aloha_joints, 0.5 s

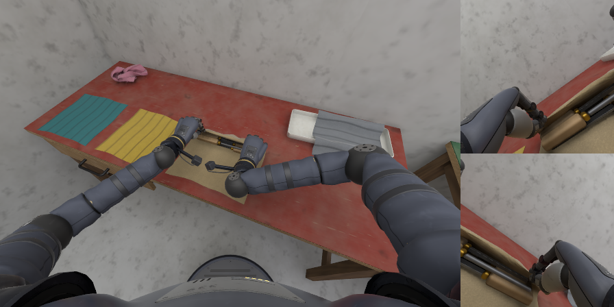R joints 62 18 -108 100 -14 -108 115, 554 -84 859, 63 -25 -74, 69 -28 67, 0, tips 15 38 125, 22 48 125, 7 49 126, -10 43 56, -22 42 51. L joints 28 36 -52 94 -26 -22 74, 635 116 859, 62 -26 -74, -69 28 -67, 0, tips 15 -42 124, 24 -44 124, 7 -51 127, -10 -43 56, -22 -42 51. Torso joints 703. Base. Head 0 54. Camera 123 0 1406, 58 0 -81, 0 -100 0
[0.496, 0.633, -0.911, 1.642, -0.462, -0.376, 1.284, 0.00, 0.015, -0.042, 0.124, 0.024, -0.044, 0.124, 0.007, -0.051, 0.127, -0.010, -0.043, 0.056, -0.022, -0.042, 0.051, 1.075, 0.316, -1.890, 1.740, -0.251, -1.889, 2.005, 0.00, 0.015, 0.038, 0.125, 0.022, 0.048, 0.125, 0.007, 0.049, 0.126, -0.010, 0.043, 0.056, -0.022, 0.042, 0.051, 0.703, 0.000, 0.000, 0.000, 0.001, 0.948]

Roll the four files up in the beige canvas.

[0.410, 0.599, -0.820, 1.634, -0.584, -0.319, 1.312, 0.00, 0.018, -0.069, 0.110, 0.019, -0.034, 0.118, 0.005, -0.033, 0.116, -0.011, -0.044, 0.055, -0.022, -0.042, 0.051, 1.072, 0.293, -1.932, 1.720, -0.275, -1.921, 2.032, 0.00, 0.018, 0.070, 0.110, 0.019, 0.034, 0.118, 0.005, 0.035, 0.118, -0.010, 0.043, 0.056, -0.021, 0.041, 0.051, 0.705, 0.000, 0.000, 0.000, -0.001, 0.948]
